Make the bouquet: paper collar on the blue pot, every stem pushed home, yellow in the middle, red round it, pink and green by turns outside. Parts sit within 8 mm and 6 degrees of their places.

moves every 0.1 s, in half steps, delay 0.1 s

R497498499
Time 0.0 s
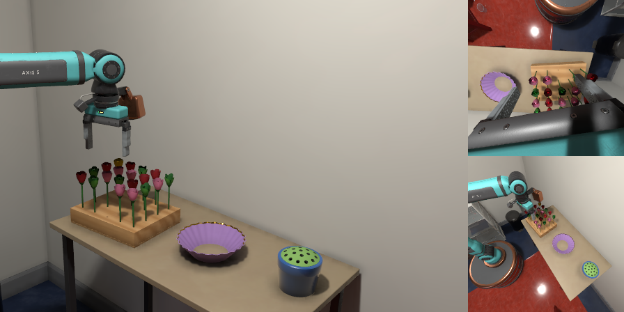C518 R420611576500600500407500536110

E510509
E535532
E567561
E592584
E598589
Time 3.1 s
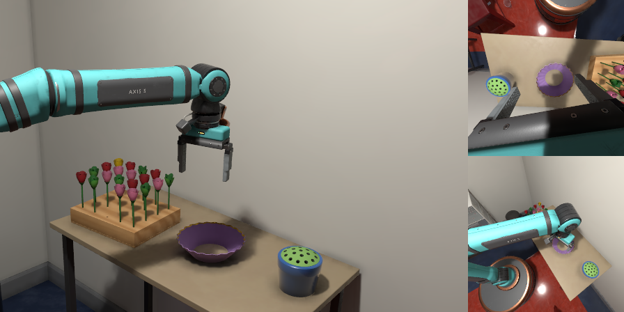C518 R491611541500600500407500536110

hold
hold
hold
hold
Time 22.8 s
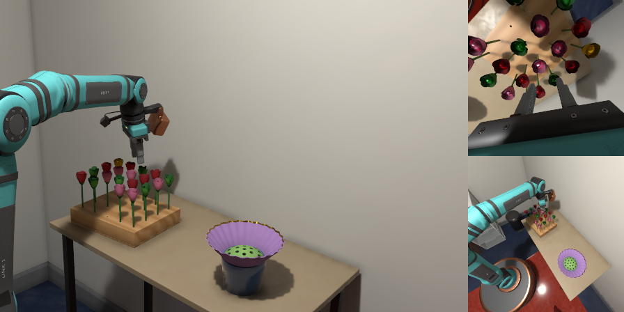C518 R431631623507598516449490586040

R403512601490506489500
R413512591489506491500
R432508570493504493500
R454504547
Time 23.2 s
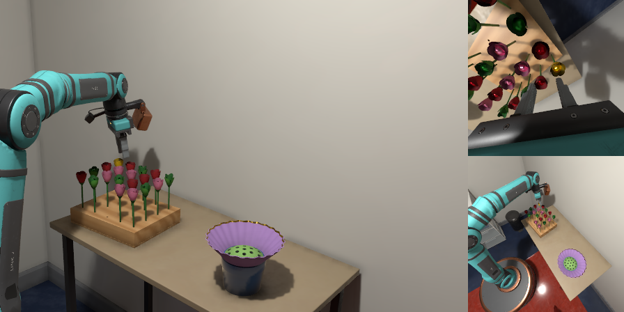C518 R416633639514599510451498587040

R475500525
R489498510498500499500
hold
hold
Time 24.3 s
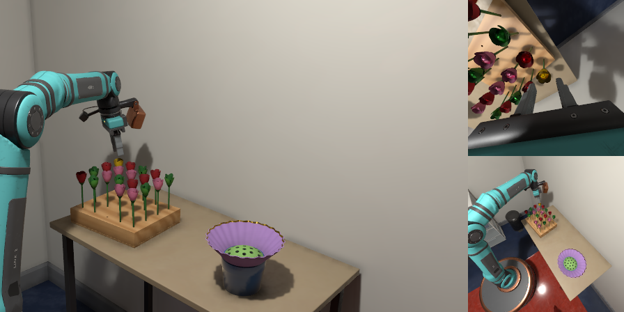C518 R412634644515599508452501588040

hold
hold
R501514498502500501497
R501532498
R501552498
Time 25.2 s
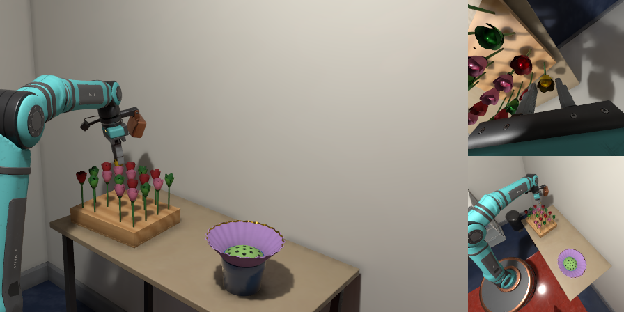C518 R412643644515599508452500588037

R499506497500500500497
R501500498500500500497
R501498498500500500497
hold
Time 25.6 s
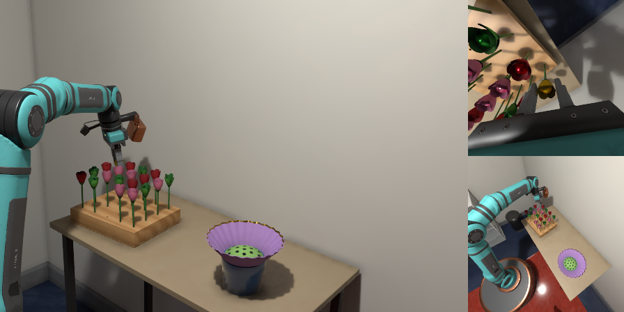C518 R412646643515599508452500588034

R501498498500500500497
hold
R501494498
R501472498501500498497
R501442498
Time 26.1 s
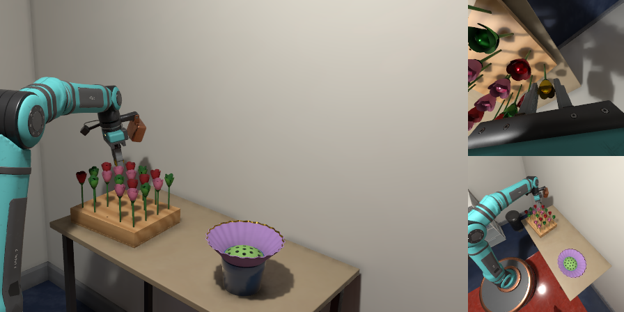C518 R412646643515599508452500588031

R499402497
R499372497500500500497
R499352497
R502344497
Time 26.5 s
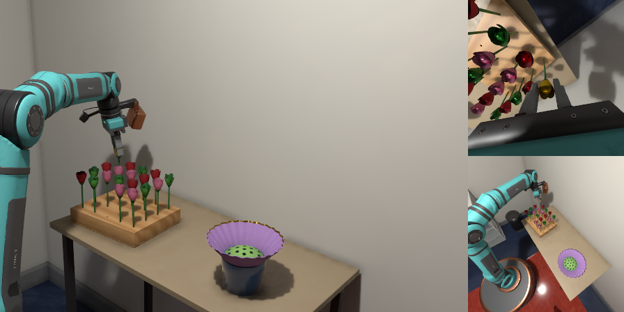C518 R412632644516598508452500588029

R507342493
R515346483500500500497
R536364461
R559390435
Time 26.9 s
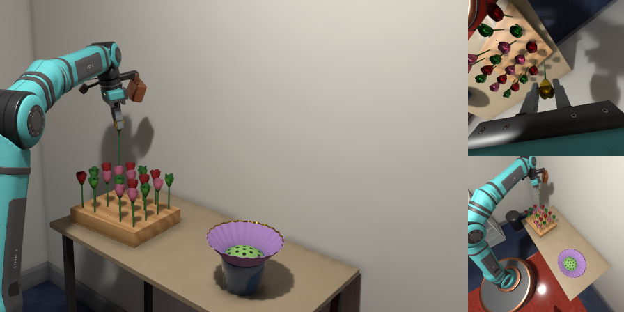C518 R413609643515598508452500588028

R583426410
R597458395500500500497
R607482387
R609494384
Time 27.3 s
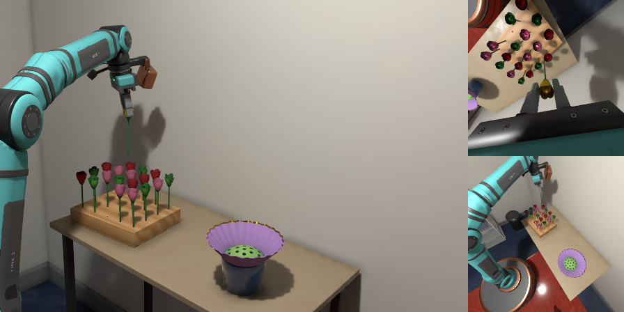C518 R425597630515598508452500588027

R607498383
R607500383
R607500383
R609498384500500500497
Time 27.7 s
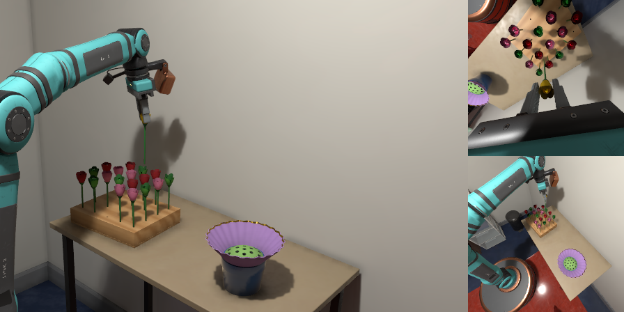C518 R441597613515599508452500588026

R607498383
R607498383
R607498383
R606500384
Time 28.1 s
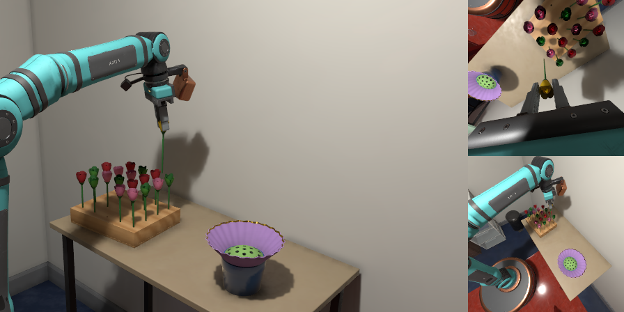C518 R458597596514599509452499588025

R606500384
R606500384
R607498383
R607498383
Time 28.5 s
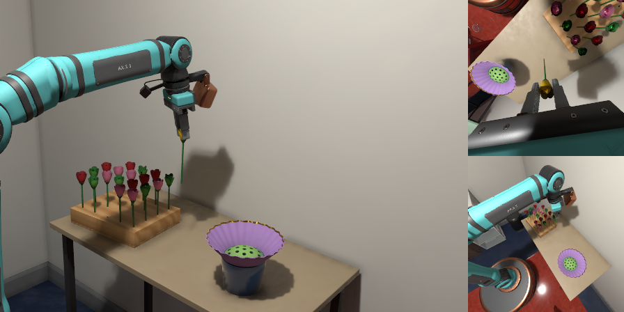C518 R474598578514599509452499588025

R607498383
R608498385
R606498384
R606498384
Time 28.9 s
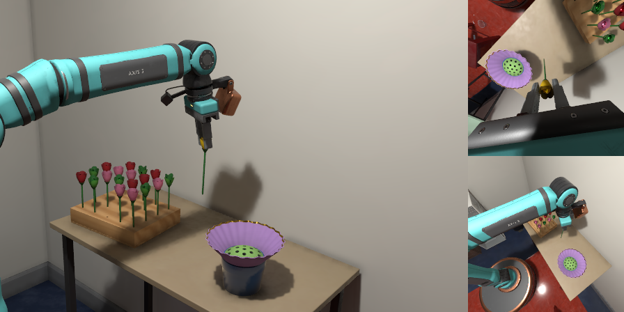C518 R491598561514599509452499588025

R606500384
R606502384
R603518390
R595536399
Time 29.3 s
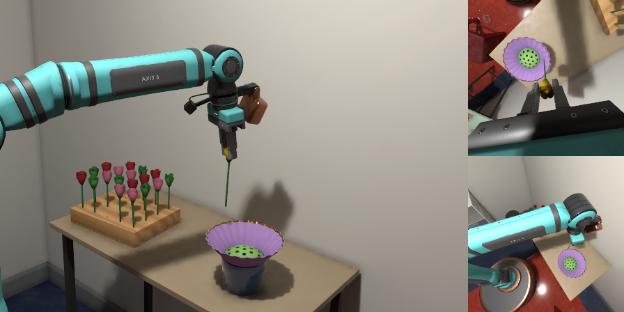C518 R507598544514599509452499588025

R570562424
R545576450
R520568475
R505546489
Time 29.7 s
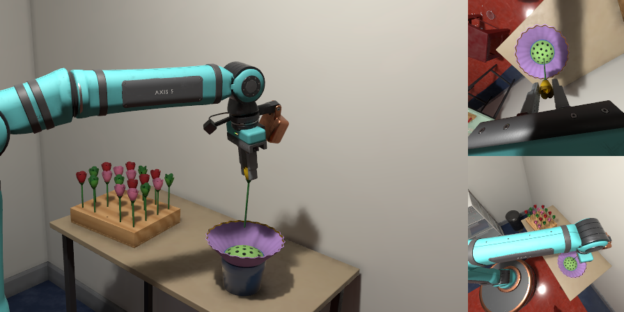C518 R518607532514599509452499588025

R500522496
hold
hold
hold
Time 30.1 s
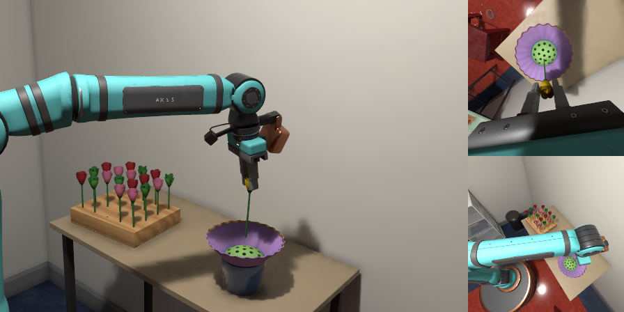C518 R519612531515599508452500588025

hold
hold
R496498500
R493498500
hold
R493496500
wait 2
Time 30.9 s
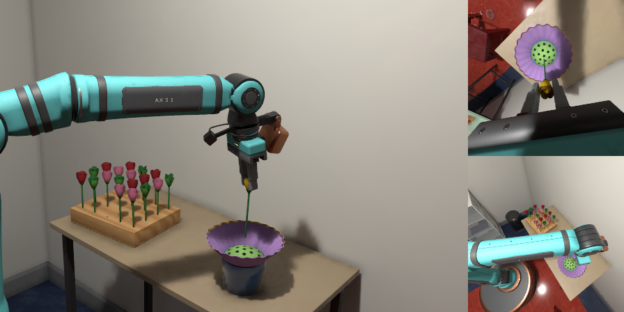C518 R518612532515599508452500588025

hold
R498512499
R498526499
R497540501
R497546501
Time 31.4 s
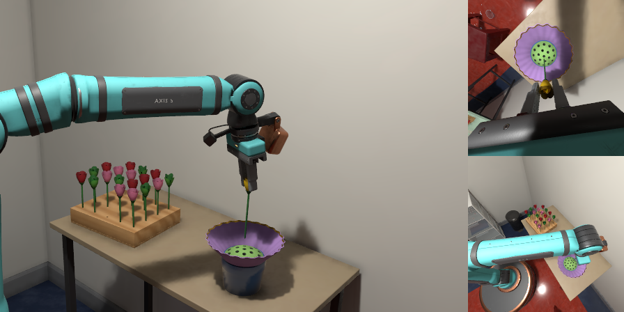C518 R518613532515599508452500588025

R497548501
R497548498
R497552498
R497552498
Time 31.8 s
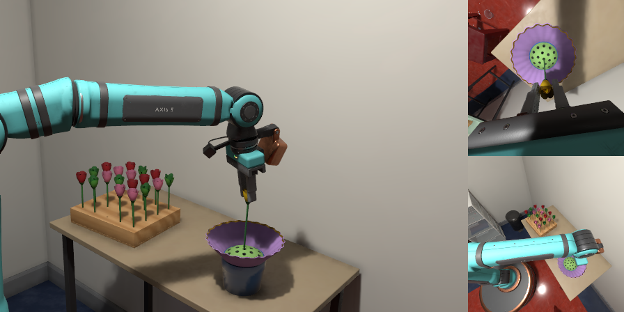C518 R518621532515599508452500588025

R498544499
R498532499
hold
hold
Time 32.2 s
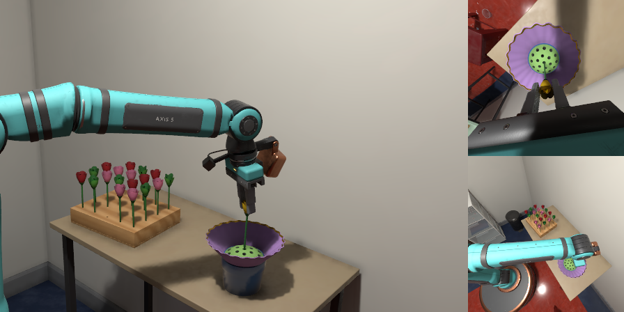C518 R518628532515599508452500588025

hold
hold
R498500499500500500514
hold
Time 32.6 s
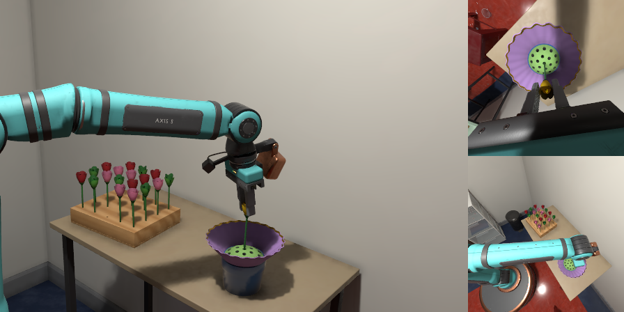C518 R518629532515599508452500588025

hold
hold
R496492500
R496472500
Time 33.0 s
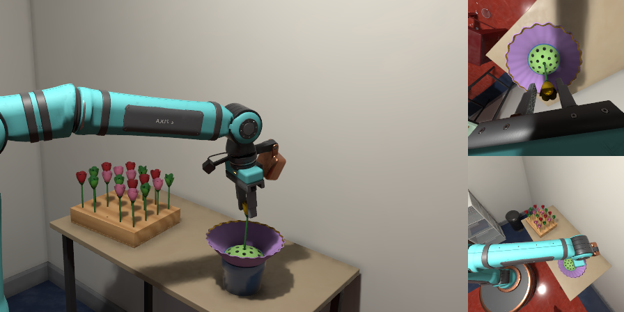C518 R518630532515599508452500588039

R493450503
R475434518
R449436537500502500500
R419460560500504500500
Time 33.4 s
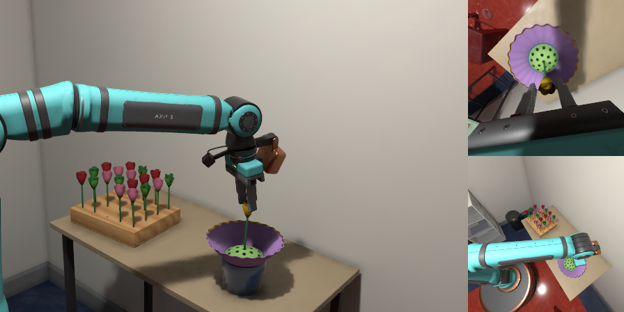C518 R518624532515599508452500588039

R397486577500506500500
R385508587500506500500
R381516592500508500500
R380520592
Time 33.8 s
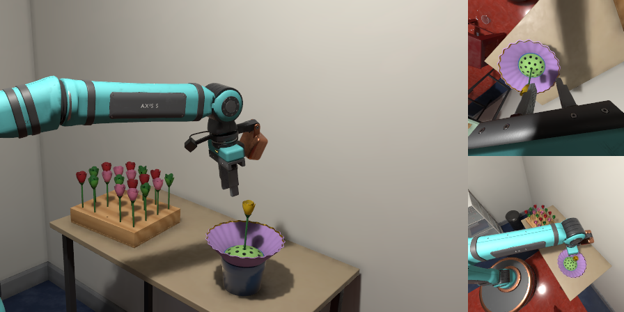C518 R505620543515599508454500589039

R379522592502508501500
R378520593
R377522593502508501500
R378522594
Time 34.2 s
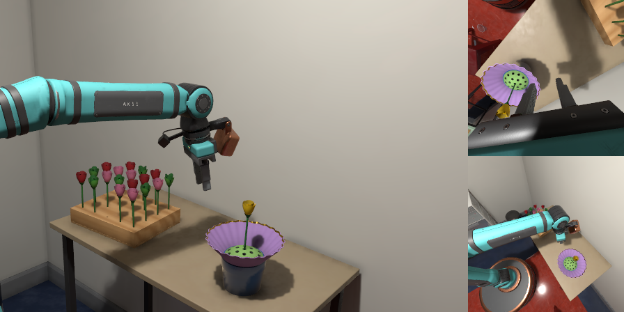C518 R487624557516599507458500591039

R377522594500508500500
R379522593
R378522593502508501500
R380522593502506501500
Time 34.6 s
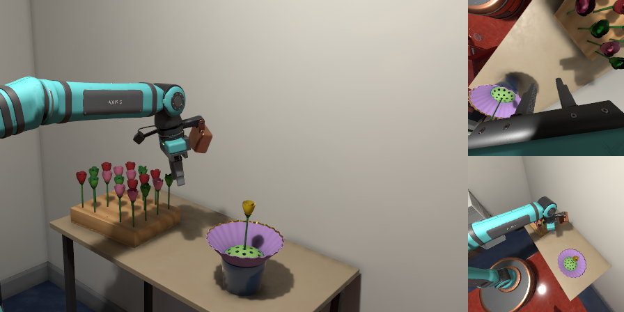C518 R469627571516598506461501592039

R378522593502508501500
R378522593
R379522592502506501500
R390520585502506501500
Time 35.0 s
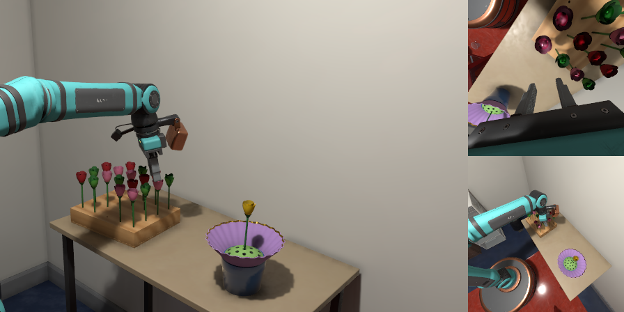C518 R450631585517598506464501593039

R405516572
R432512552499504502500
R457506532
hold
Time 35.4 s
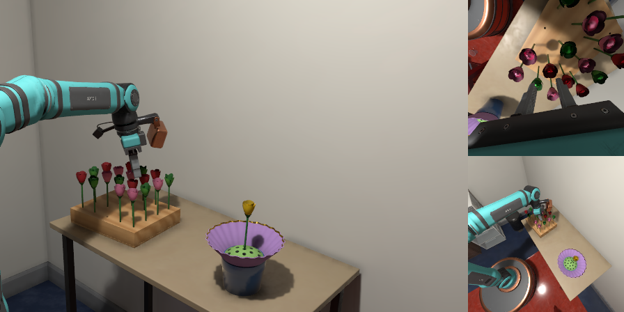C518 R435634597517598506467500594039

hold
R497498501502500501500
hold
hold
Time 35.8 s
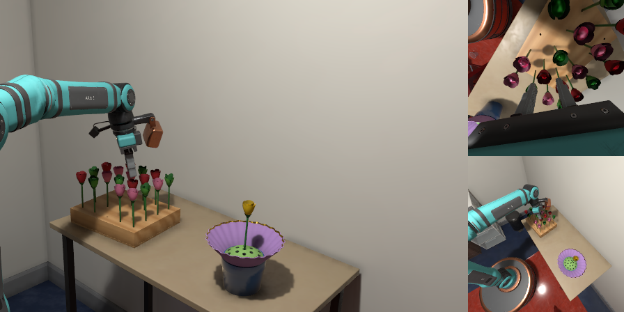C518 R433634599516599505467501595039

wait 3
R501498496
hold
hold
R501498498
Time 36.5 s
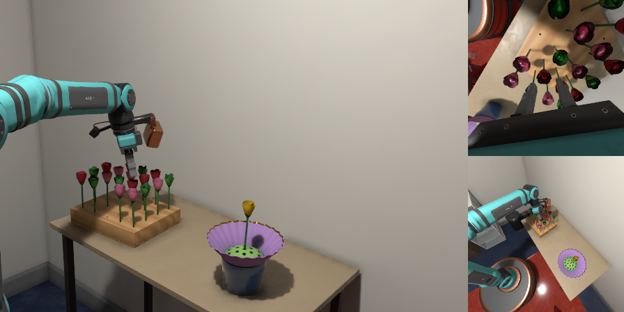C518 R433634599516599506467500595039

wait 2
R499516497500500500497
R499534497
R499554497
R499562497
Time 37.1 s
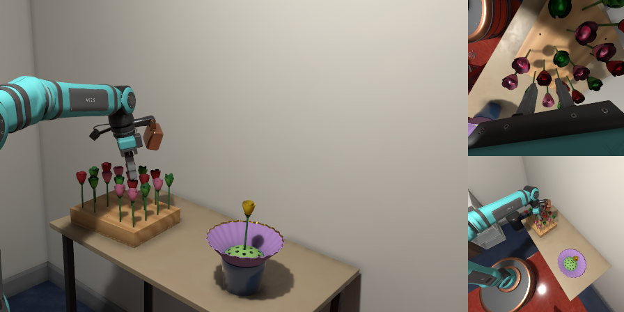C518 R433637599516599506467500595036

R499552497
R499540497500502500497
hold
R499508497500500500497
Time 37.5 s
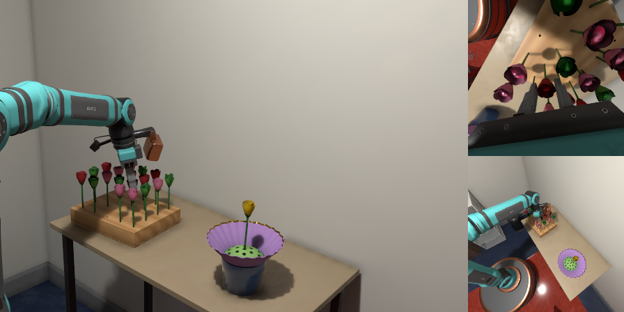C518 R433645599516599505468500595033

hold
R499496497
R501474498500500500497
R501442498
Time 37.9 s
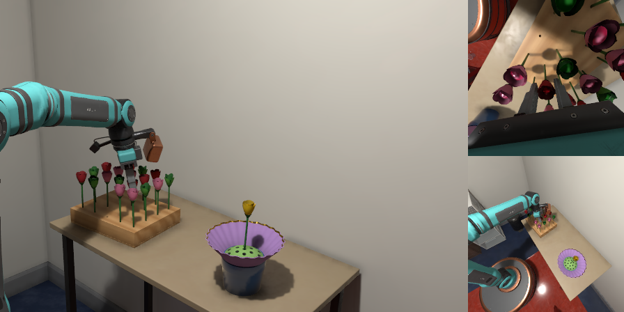C518 R433646599516599505468500595031

R501400498
R499368497500500500497
R501350496
R505342493
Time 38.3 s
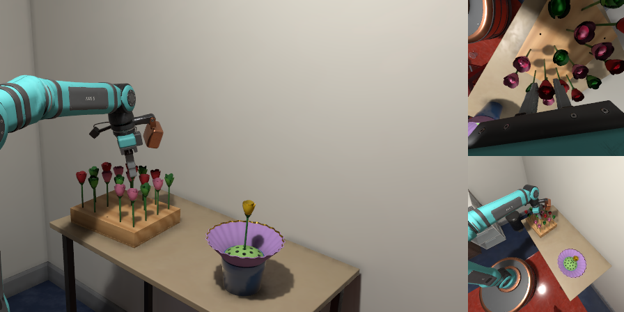C518 R433632599516599505468500595029

R516342487502500501497
R529344477
R547352463501500503500
R565366450502500505500
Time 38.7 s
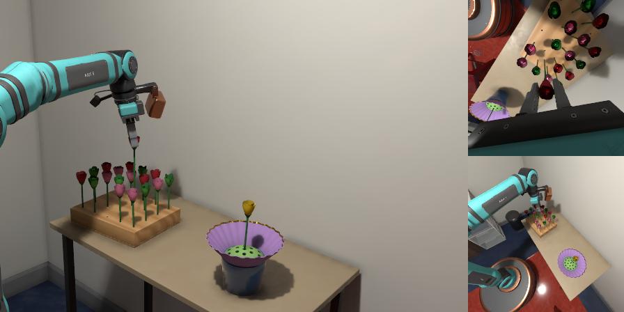C518 R435608597516599506468499595027

R583386436502500505497
R598406425504500506500
R611428415504500506500
R617448408504500506500
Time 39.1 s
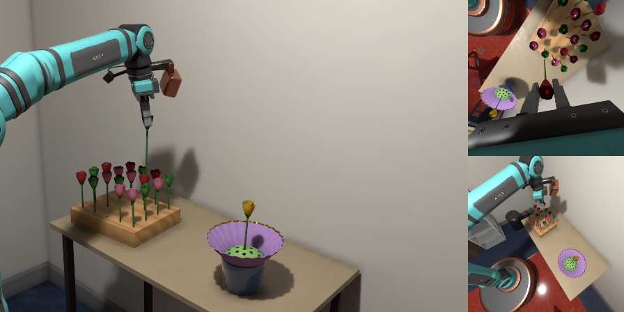C518 R448591588513599507468497595026

R621462403504500506500
R623470404503500508497
R625472402504502506500
R624474404503500508500
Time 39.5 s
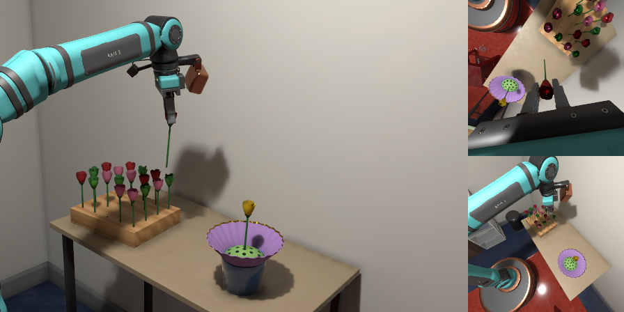C518 R466585574509599510468493594025

R624476403504500506500
R625476403504500506500
R625476403504500506500
R625476403504500508500
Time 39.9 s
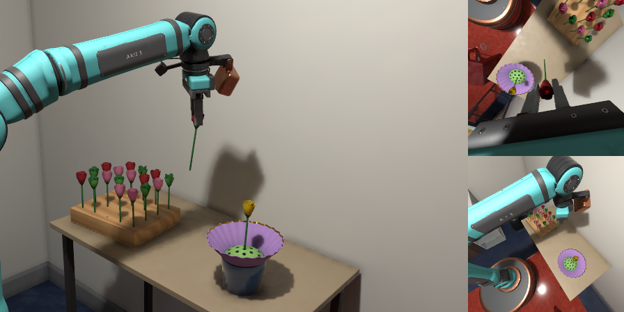C518 R485582560505599513468490594025

R624476405504500508500
R624476404504500508500
R623476404504500506500
R623476403504500506500
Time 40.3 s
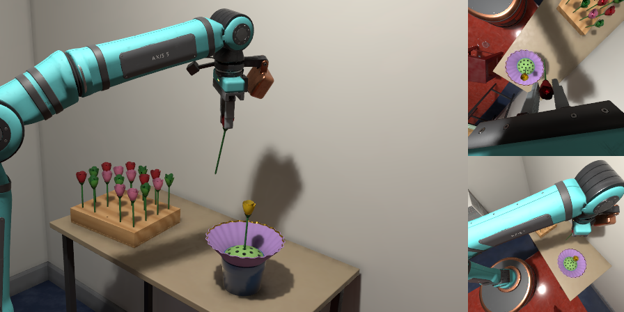C518 R504578546500599515469486594025

R623482403504500506500
R622492405504500508500
R618518409504500508500
R607548416504500508500
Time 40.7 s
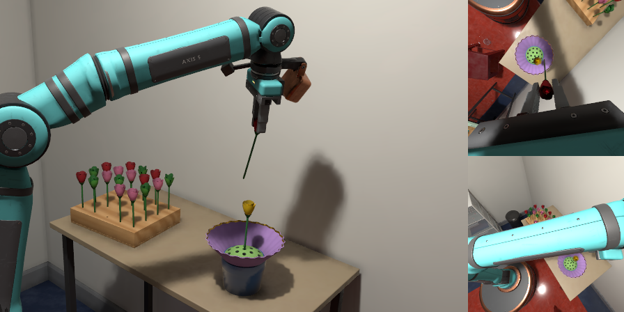C518 R523576531497598518469482593025

R580586432504500506500
R549616453503500505500
R516638476
R493646496
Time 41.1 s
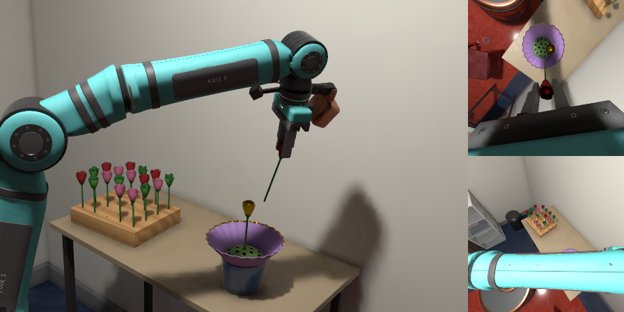C518 R536589521493598520470479593025

R479638508
R474620511
R478586510
R486552506
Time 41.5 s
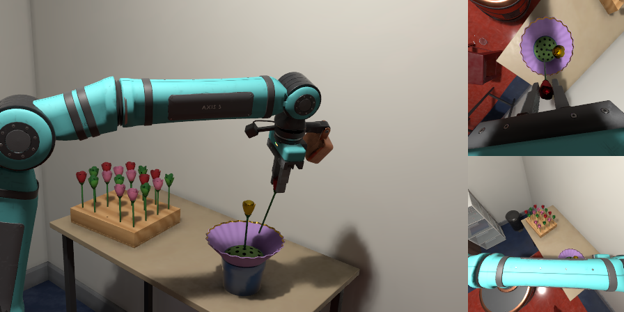C518 R534610522492598519470479593025

R491522501
hold
R496500499
hold
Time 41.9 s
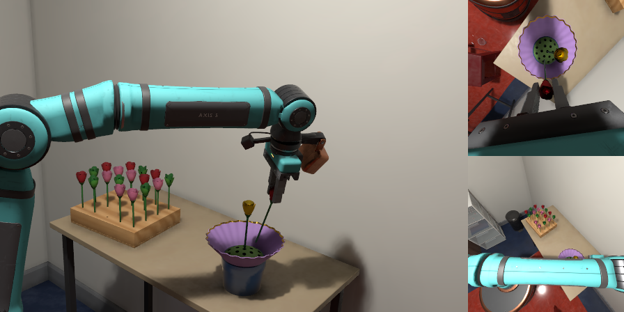C518 R533615523493598519470479593025

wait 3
R496496499
hold
hold
R492510499
R489524501
R486538504502500501500
R486544504
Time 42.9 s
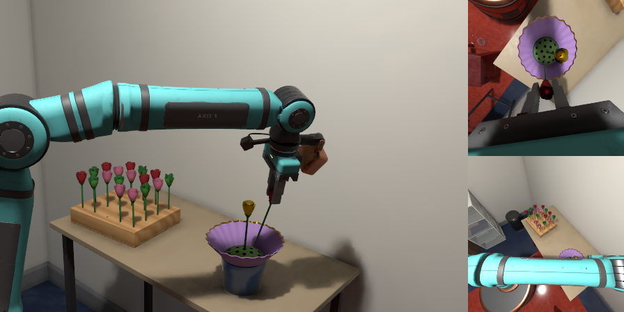C518 R532616523493598519470479593025

R486546504
R486548506
R484550505
R483550507
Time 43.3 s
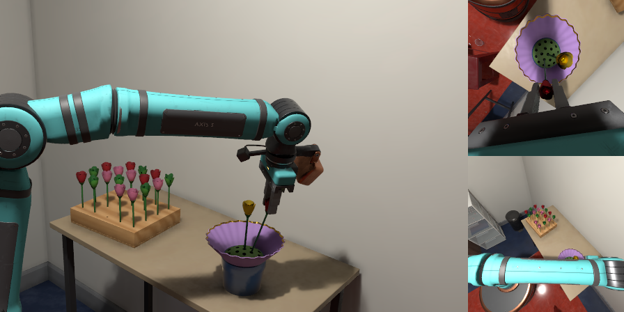C518 R531623524492598520470478593025

R486540504
R491528503
R493514502
R496506501
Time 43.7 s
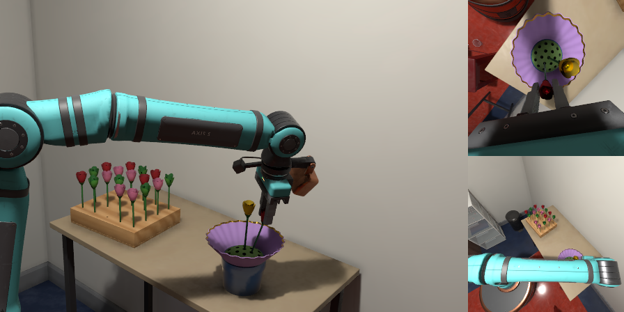C518 R529630525492598520470478593025

hold
hold
hold
hold
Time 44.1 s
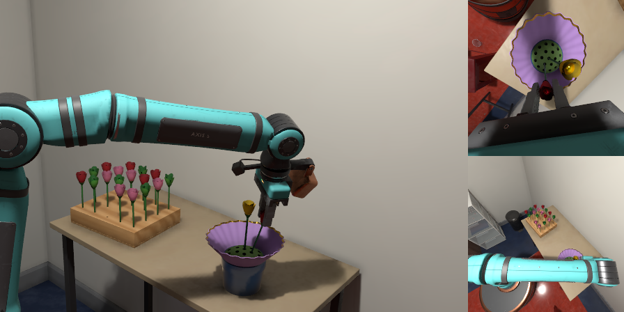C518 R529631525492598520470478593025

R498498499500500500514
hold
hold
hold
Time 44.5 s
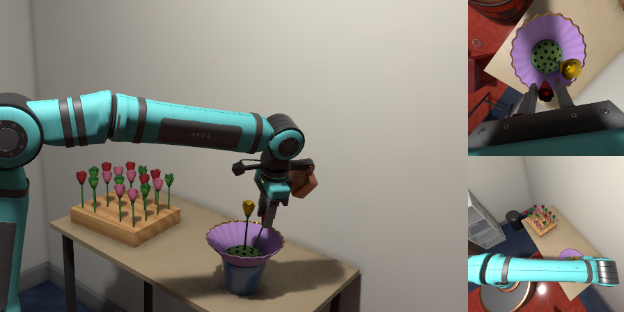C518 R529632525492598520470478593039

R499492497
R502472494
R504450495
R490430512498500499500
